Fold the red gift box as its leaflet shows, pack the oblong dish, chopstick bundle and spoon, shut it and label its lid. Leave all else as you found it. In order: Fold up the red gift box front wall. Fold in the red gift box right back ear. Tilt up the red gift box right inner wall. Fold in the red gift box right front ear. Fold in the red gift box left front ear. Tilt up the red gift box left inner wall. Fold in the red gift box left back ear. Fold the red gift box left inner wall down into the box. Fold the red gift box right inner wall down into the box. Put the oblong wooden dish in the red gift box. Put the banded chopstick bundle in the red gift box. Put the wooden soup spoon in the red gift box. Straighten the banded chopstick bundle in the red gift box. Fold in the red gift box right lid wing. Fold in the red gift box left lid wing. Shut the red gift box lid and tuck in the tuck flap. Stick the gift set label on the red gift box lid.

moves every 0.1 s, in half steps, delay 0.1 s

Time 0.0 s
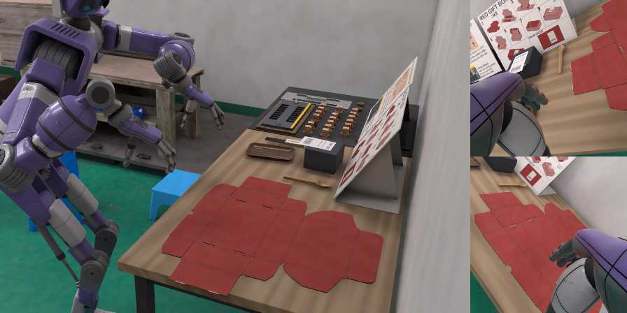C525 R449642537500600500600500504096t515488623i521606624m504606625r487607622e369638518 L478647620500600500400500497096t515512623i521394624m504394625r487393622e453602695

hold
R500508500 L500508500e497528498
R501522498501500503500e488496485 L498524499e492580495
R499546497501500506500e484502480 L498542499501500503500e489618488
R497568498500500507500e485524490 L498552499e485632483
R496576499499500509500e492540502 L500552500e483624482
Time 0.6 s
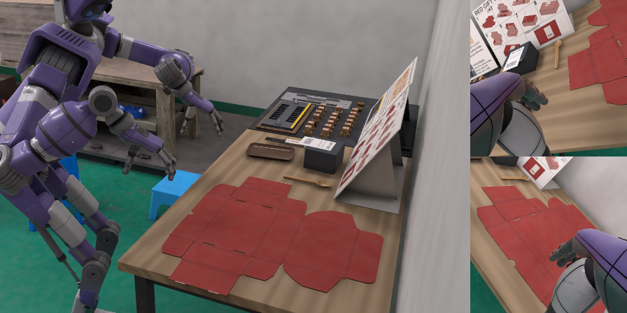C525 R449647537497600500600503504096t515488623i521606624m504606625r487607622e367638516 L478653620499600500400499497096t515512623i521394624m504394625r487393622e451617694

R494566501500500507500e496540502 L500544500e483604482
R497554501500500507500e498538499 L502538501e486590481
R497550501e501534498 L500534500e485586479
R497544501499500504500e502534497 L500528500499500497500e494570484
R496528499e505530496 L500518500e504542491
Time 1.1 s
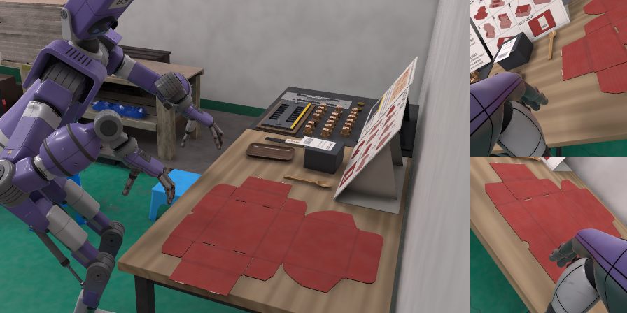C525 R448664537491600500600509504096t515488623i521606624m504606625r487607622e365648516 L478664620499600500400499497096t515512623i521394624m504394625r487393622e447645689

R498510499
hold
hold
hold
hold
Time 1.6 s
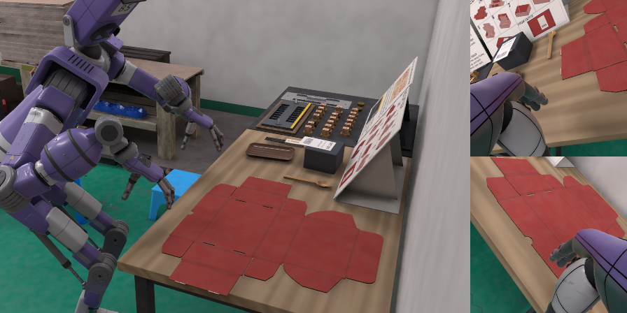C525 R447668537490599500599510504096t515488623i521606624m504606625r487607622e366652516 L478666620500600500400500497096t515512623i521394624m504394625r487393622e448650687

B501499497
B506495486
B513489469
R504502498 B519483453
B524479441
B527476435
